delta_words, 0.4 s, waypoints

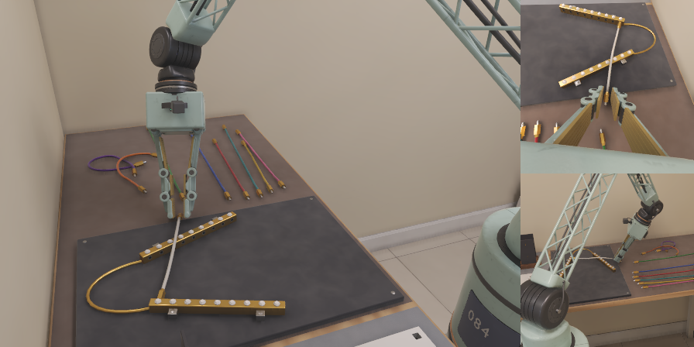R -164 507 764, 5 86 -50, -100 0 -9, 20. Base. Camera 547, 1 48 88, 100 -2 0

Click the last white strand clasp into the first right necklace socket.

R down 5 away 1 tipaway 0 B500500500
